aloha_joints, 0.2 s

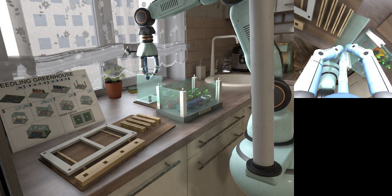R joints -22 9 90 -2 75 106, 431 167 234, 0 0 -100, 11 -99 0, 6, tips 0 -8 147, 11 7 149, -11 6 149. Torso joints 304. Base. Camera -236 773 397, 72 -63 -28, -67 -74 -7
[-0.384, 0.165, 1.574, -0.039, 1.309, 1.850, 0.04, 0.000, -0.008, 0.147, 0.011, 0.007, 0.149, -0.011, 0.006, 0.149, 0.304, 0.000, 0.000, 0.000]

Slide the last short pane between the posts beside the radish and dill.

[-0.309, 0.108, 1.547, -0.039, 1.393, 1.790, 0.00, 0.000, 0.005, 0.139, 0.008, -0.002, 0.144, -0.007, -0.002, 0.144, 0.304, 0.000, 0.000, 0.000]
